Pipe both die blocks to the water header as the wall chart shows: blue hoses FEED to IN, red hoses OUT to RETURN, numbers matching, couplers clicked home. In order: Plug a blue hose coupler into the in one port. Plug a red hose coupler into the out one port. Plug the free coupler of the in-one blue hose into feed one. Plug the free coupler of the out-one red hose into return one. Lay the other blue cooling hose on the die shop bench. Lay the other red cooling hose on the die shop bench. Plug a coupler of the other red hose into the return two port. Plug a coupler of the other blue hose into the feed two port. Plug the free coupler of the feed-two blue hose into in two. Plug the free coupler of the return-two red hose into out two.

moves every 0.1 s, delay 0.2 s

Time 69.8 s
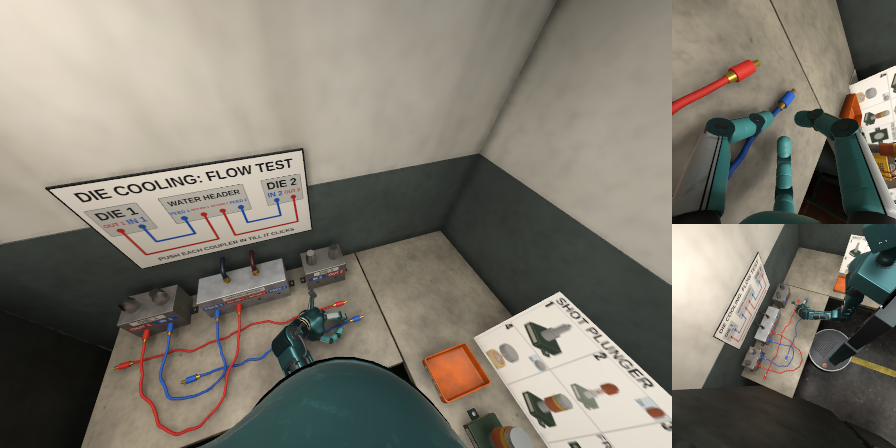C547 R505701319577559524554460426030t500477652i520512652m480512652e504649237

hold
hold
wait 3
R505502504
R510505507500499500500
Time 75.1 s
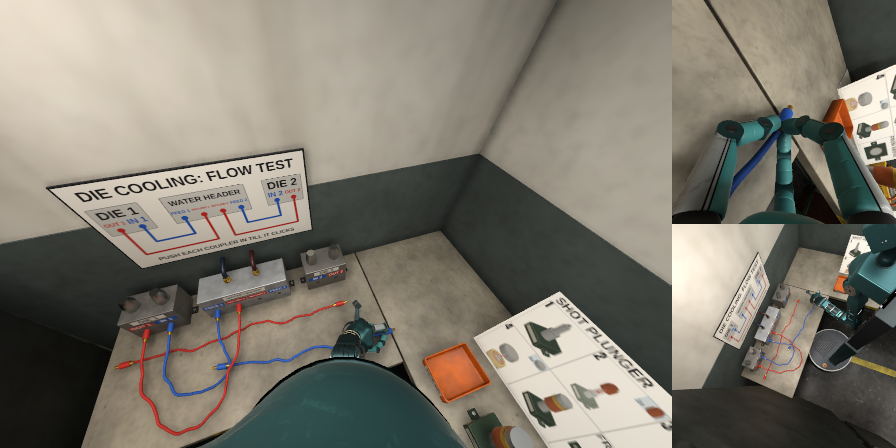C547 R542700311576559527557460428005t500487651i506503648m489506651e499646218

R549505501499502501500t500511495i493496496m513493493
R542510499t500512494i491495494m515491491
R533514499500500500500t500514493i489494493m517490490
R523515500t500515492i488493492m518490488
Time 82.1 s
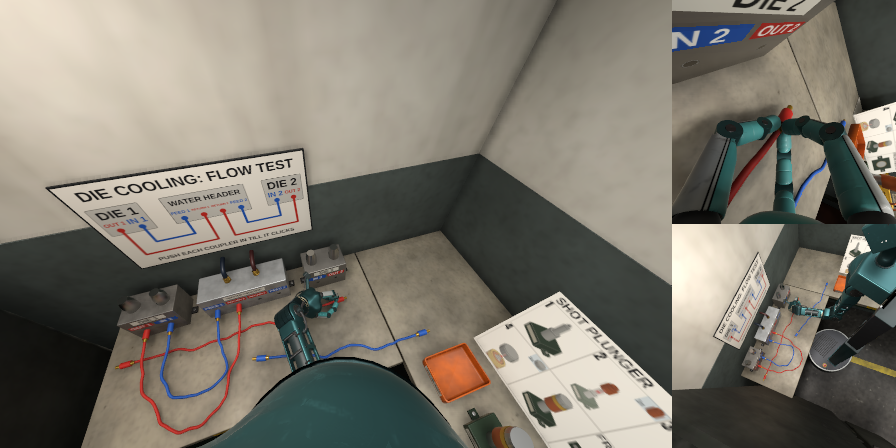C547 R500699338574559533563460433005t500486651i505503648m489507651e498649249

R502500500i495497497
R513500500
R527501500500499500500
R541502500500498500500
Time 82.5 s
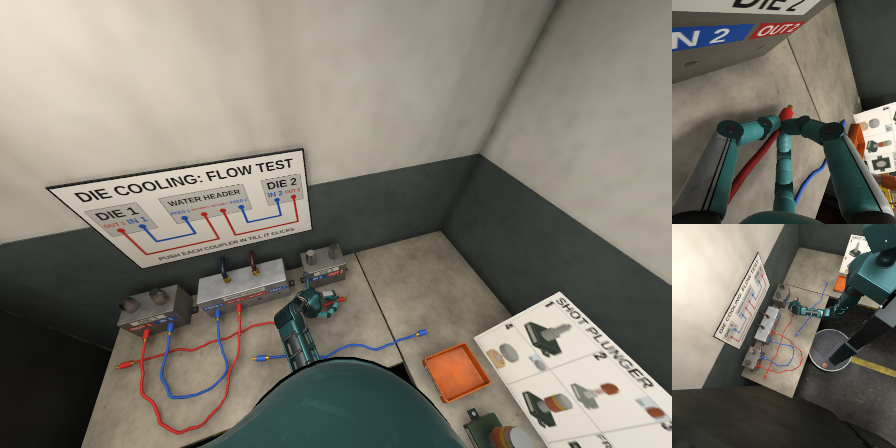C547 R500699338574559533563460433005t500486652i505503648m489506651e498649249

R549502500500498500500t500510495m512493493
R553501500500498500500
R553501500500497500500
R553501500
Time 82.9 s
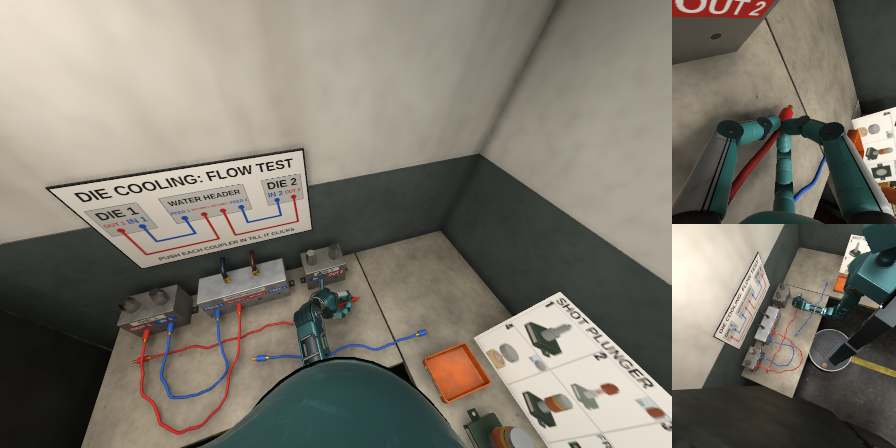C547 R515700338573559535564459435005t500486652i505503648m489506651e501650244

R553501500500497499500t500511494i494496496m513492492
R552501501500497499500
R553501500500497500500t500510495i495497497m512493493
R554501500500498500500
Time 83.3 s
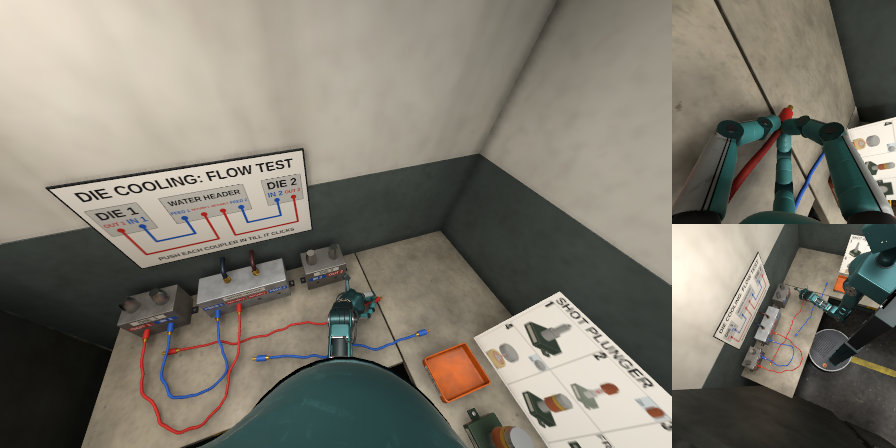C547 R537700338572559537566460437005t500486652i505503648m489506651e502650241

R553501500500497499500
R553501500500497499500t500511495i494496497m513492493
R553501499500497500500t500510495i495497497m512493493
R553501499500498500500t500511495i493496496m513492492
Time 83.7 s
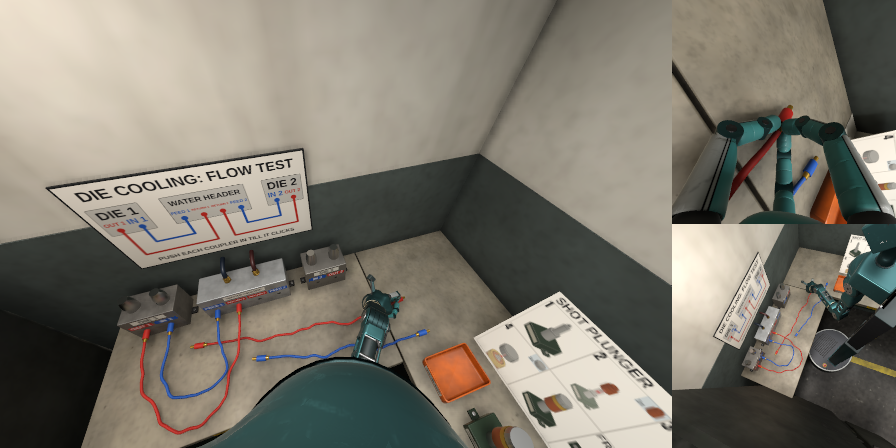C547 R559701339570559540568460439005t500487651i505503648m489506651e504650245

R554501500500498499500i494497497m513493493
R553504500500498500500i493496496m514492492
R552506500500497500500t500513493i491495494m516491490
R544508501t500515492i489494493m518490489
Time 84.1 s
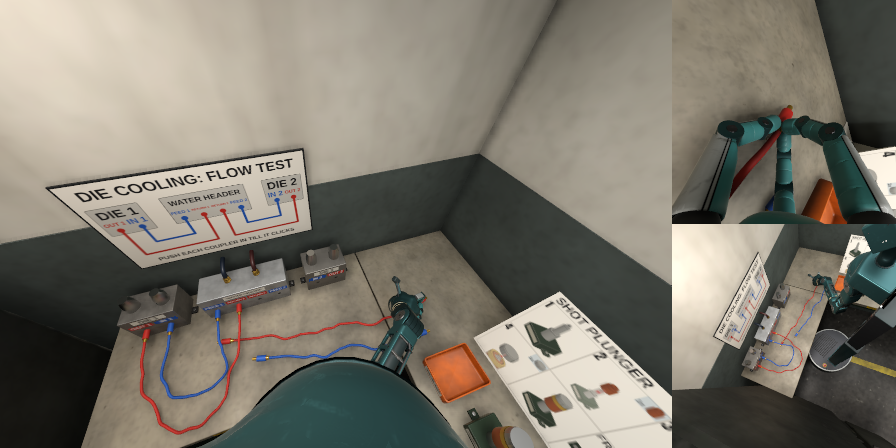C547 R581702338569559543570460441005t500487652i505503648m489506651e512648253

R536509502t500516492i488493492m519489488
R526510502499499500500
R518510502
R508509501t500514493i490494494m517490490
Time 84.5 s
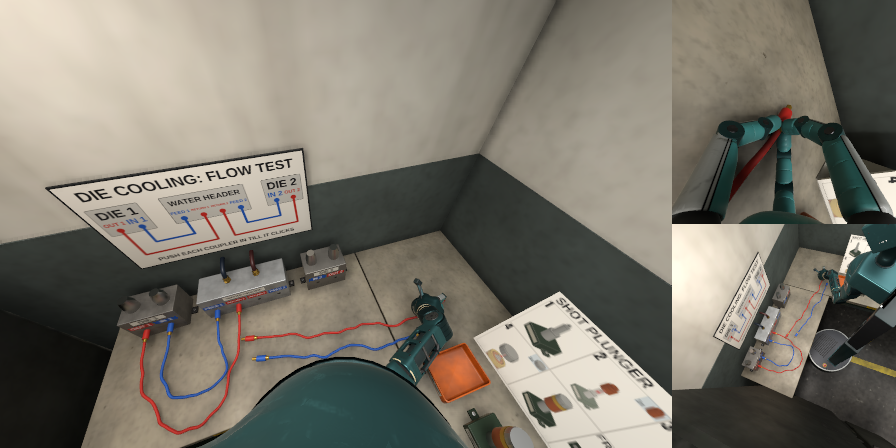C547 R599705339568559545572460443004t500487652i505503648m489506651e525644262

Rt500511495i494496497m512493493
Rt500507497i499499500m507496496
Rt500505498i501501502m505497498
Ri501500501
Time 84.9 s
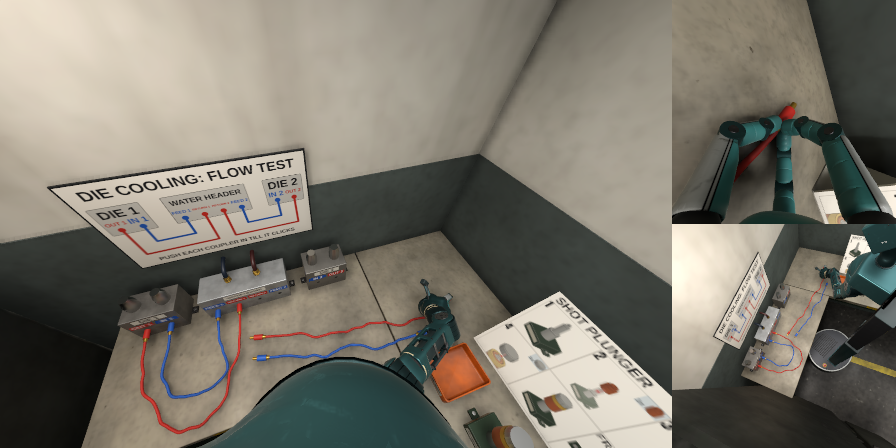C547 R605706340568558545572459444002t500488652i504502648m491505651e532641266

hold
hold
R500505500m506497497
R500505501t500502498i502501500m502499498
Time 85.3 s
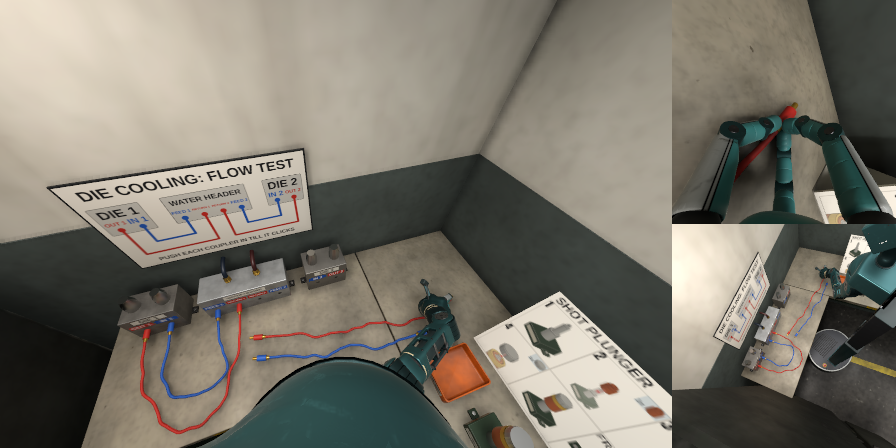C547 R605706340568558545572459444004t500488652i506503649m490506652e532641265

Rt500495500i509505503m495503500
R499503500t500490500i514508503m490506501
R493494496t500489501m490506502
R484482494t500490501m493504501
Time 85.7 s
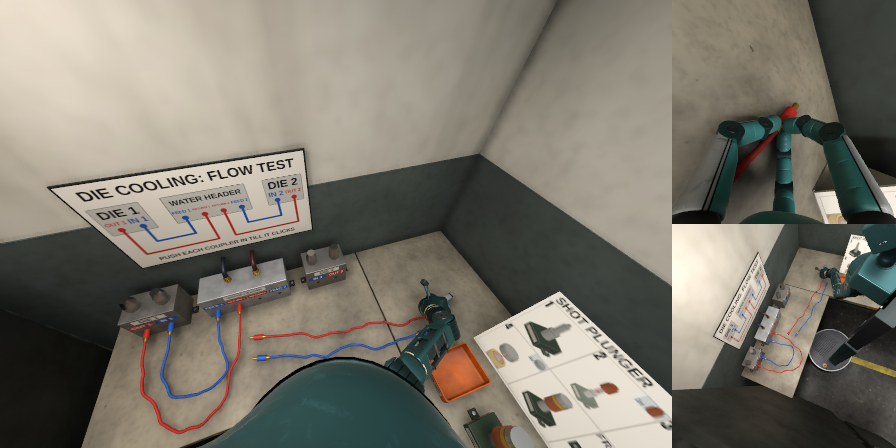C547 R605707340568558545572459444007t500487651i508505650m489506651e532641266

R476476506499499501500t500496501
R472476524499498502500t500500501m499500500
R473482540498497503500t500502500
R475490549497496504500
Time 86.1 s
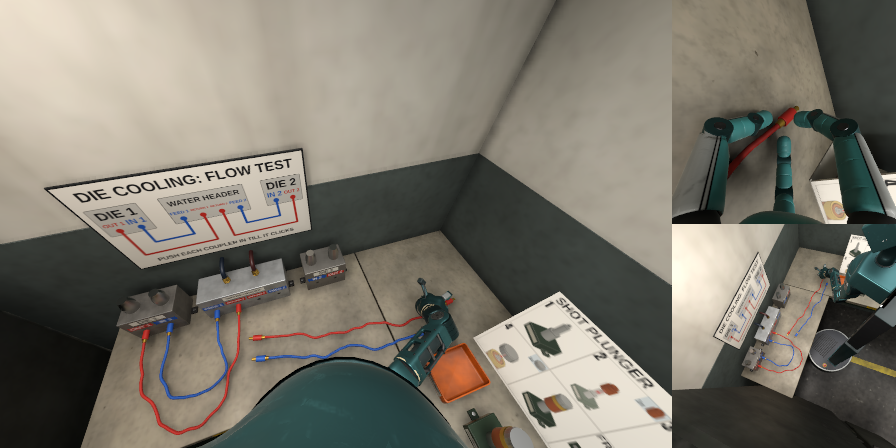C547 R599701339567560545573460445031t500475653i520511652m480512652e525644262

R476496552497495504500
R474497549498494504500
R466496540499492502500
R456496530500489500500
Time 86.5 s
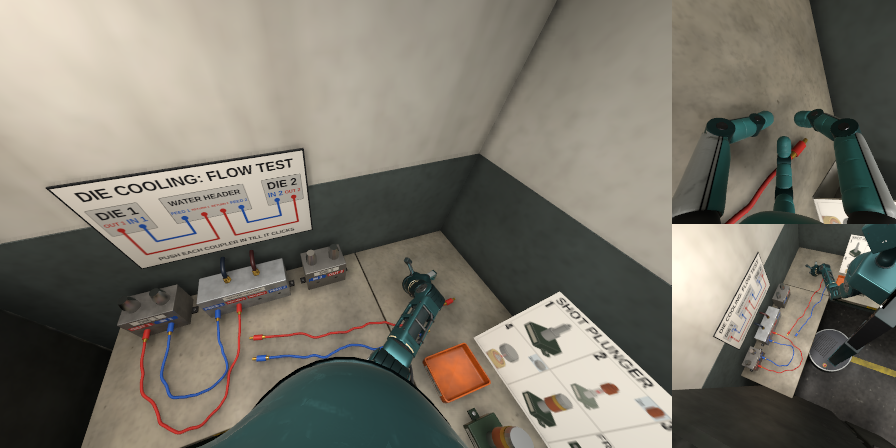C547 R589696357561564546578461450030t500477653i520511652m479512652e526640271

R449498517503486498500
R446500505505485496500
R445501495506484495500
R445501489507483495500
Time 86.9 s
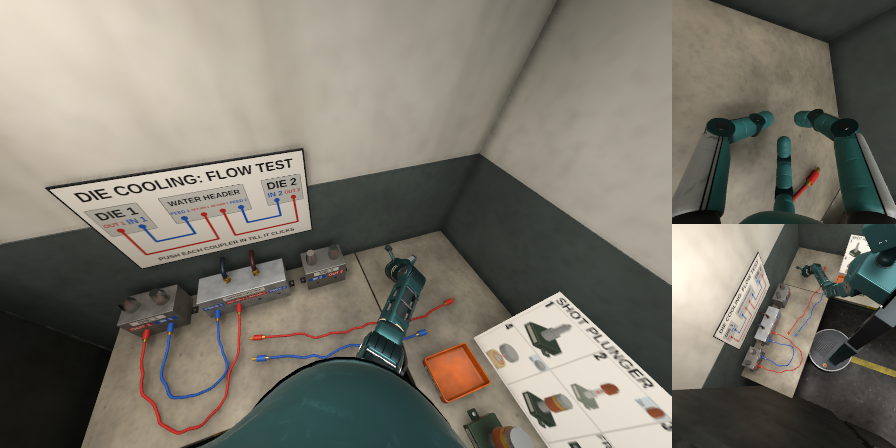C547 R572695371554565554584462462030t500477653i520512652m480512652e523639277

R447502484508483495500
R448503480509484495500
R449502477510484495500
R449503476510484496500
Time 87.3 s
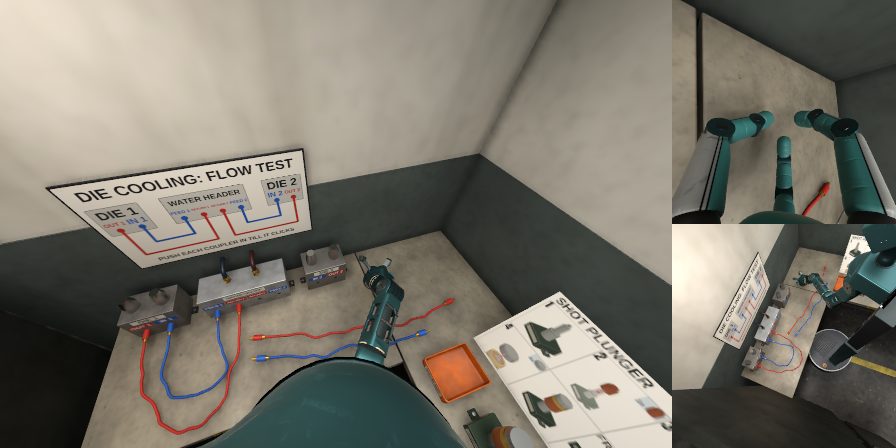C547 R549695368543555571588458478030t500477653i520512652m480512652e512646264

R450503474511484496500
R452503473511484497500
R452503472511483498500
R453503472510483498500
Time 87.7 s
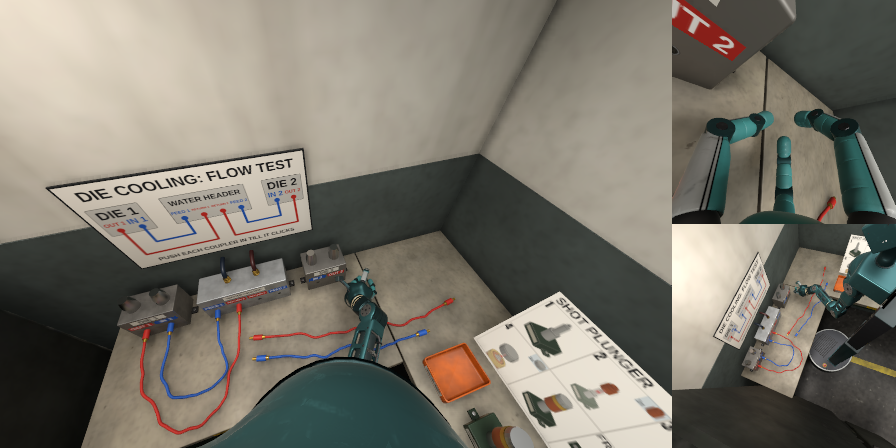C547 R530696360531544584589455491030t500477653i520512652m480512652e504649247

R453503471510483499500
R453503472509483499500
R454503473508482500500
R456503473507481500500
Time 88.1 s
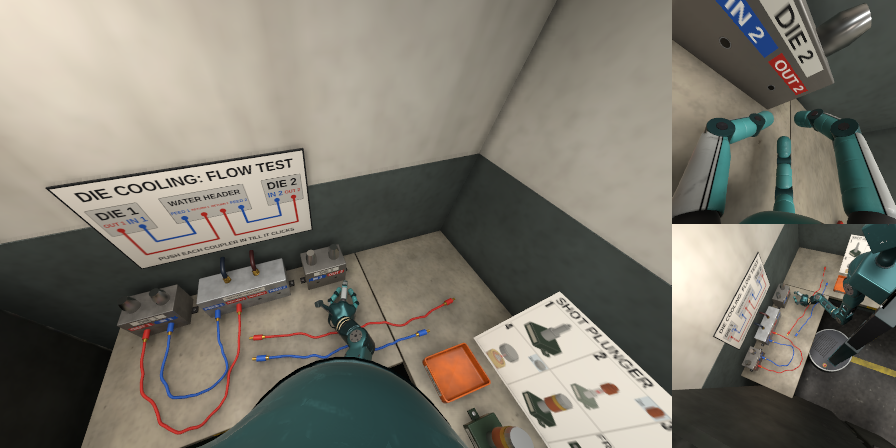C547 R507697347508528596588452506030t500477653i520512652m480512652e500649234

R459502474506481501500
R461502475505481501500
R463501476503480501500
R465501477501480500500
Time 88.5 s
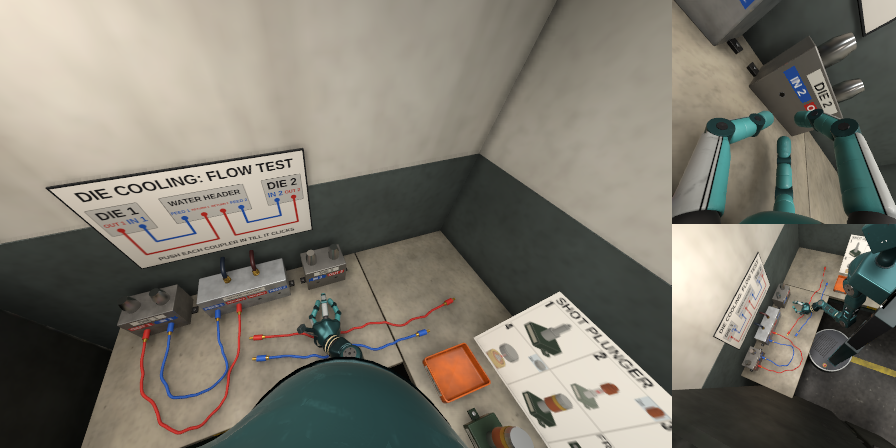C547 R488698336484518597584451523030t500477653i520512652m480512652e498648227

R469501479500480500500
R471501480498480499500
R476500483497481498500
R479499485495481497500
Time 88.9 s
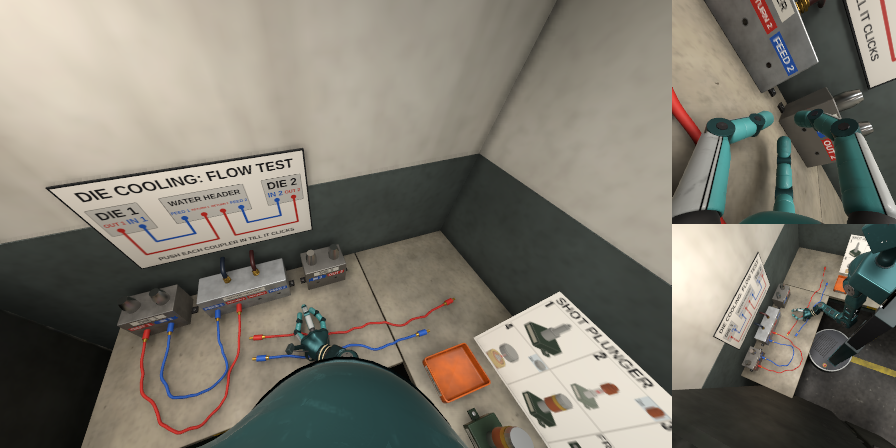C547 R472698326457515589575450544030t500477653i520512652m480512652e499648226

R483499487494481496500
R486498489494482494500
R489498491494483493500
R491498492493483492500
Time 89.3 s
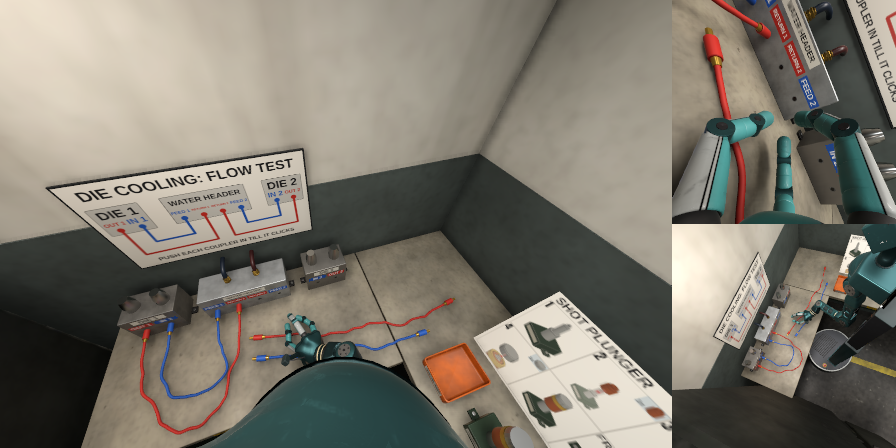C547 R462698319436523573558451566030t500477653i520512652m480512652e500649229

R492499492493484492500
R492499493494484491500
R491499493494484490500
R490500493495484490500
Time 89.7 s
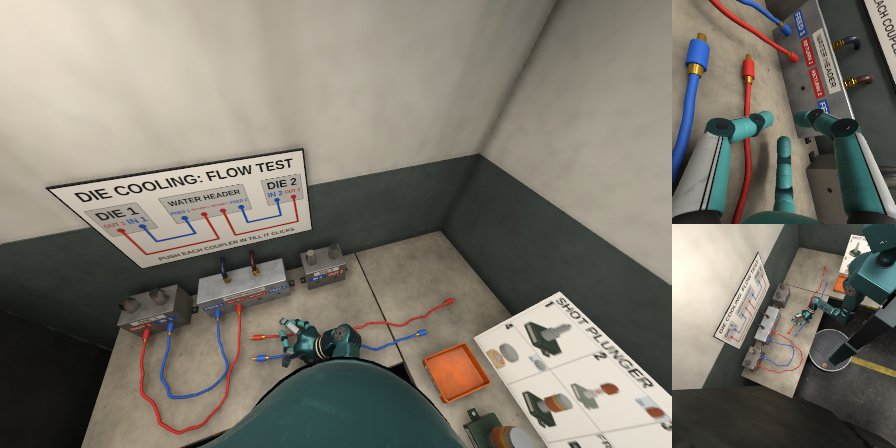C547 R458698315425534556538453580030t500477653i520512652m480512652e501649235

R488501493495484490500
R487502493496484490500
R486503494497485491500
R486504495498488493500
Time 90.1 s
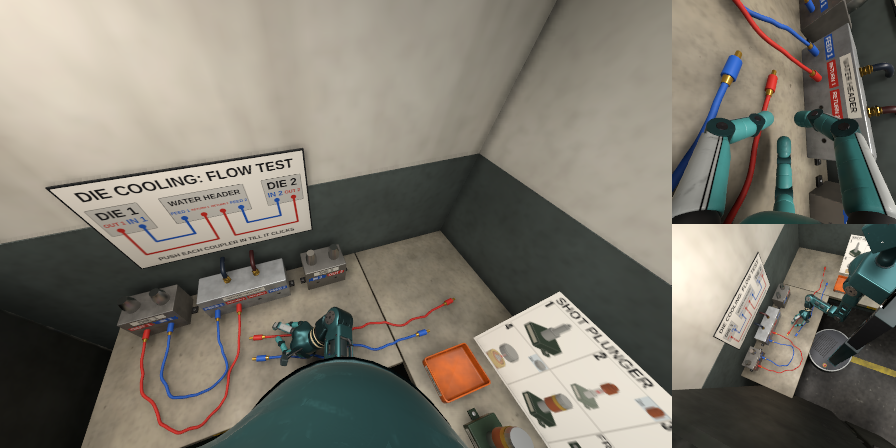C547 R454698311420551533509457590030t500477653i520512652m480512652e502650243

R486506497498491495500
R487508498499494496500
R491506500
R497502500
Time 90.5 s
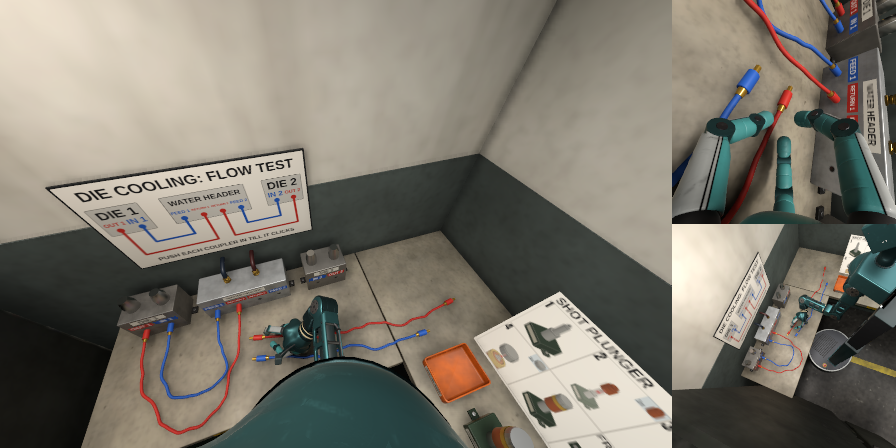C547 R448700308422560517488460591030t500477653i520512652m480512652e500649250

hold
hold
hold
hold
